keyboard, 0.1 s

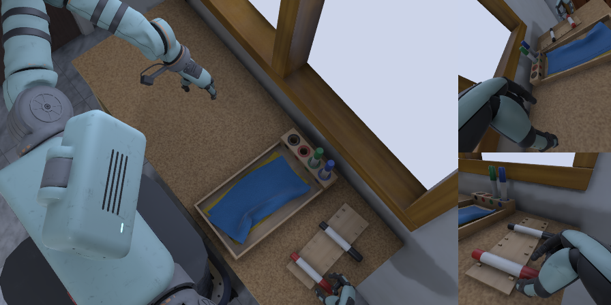R 234 1321 124, -46 76 45, 69 0 72, 22, tips 12 15 104, 13 64 105, 5 36 62. L -70 1180 567, 0 100 0, -95 0 31, 37, tips 12 -6 105, 13 -73 106, 5 -36 62. Base. Camera 1352, 0 94 33, 100 0 0

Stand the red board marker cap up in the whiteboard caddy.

R> f5
